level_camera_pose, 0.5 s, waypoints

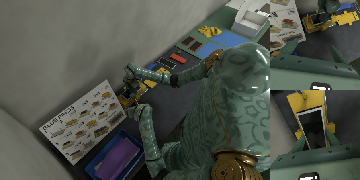R -28 927 693, -1 100 0, 73 1 -68, 69. L 4 810 481, -15 78 60, 97 -1 26, 110. Base. Camera 992, 0 80 60, 100 0 0
R493732423499600500573501432069 L501703370485578560597499526110 B500500500

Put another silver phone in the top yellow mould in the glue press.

R493734424499600500573501432050
